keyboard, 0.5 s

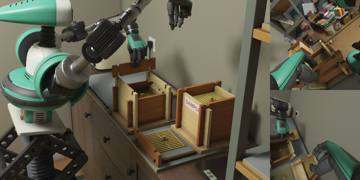R 152 346 1372, -1 100 1, 49 0 87, 31, tips 15 24 124, 24 70 125, 6 69 125, -10 40 66, -21 39 59. L -4 585 1593, -1 100 0, -40 0 91, 8, tips 15 -32 124, 22 -55 126, 5 -55 125, -10 -40 66, -21 -39 59. Base. Camera 842, 0 41 91, 100 0 0

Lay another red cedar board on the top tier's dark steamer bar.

L> f27 s4 k1 e2 x8
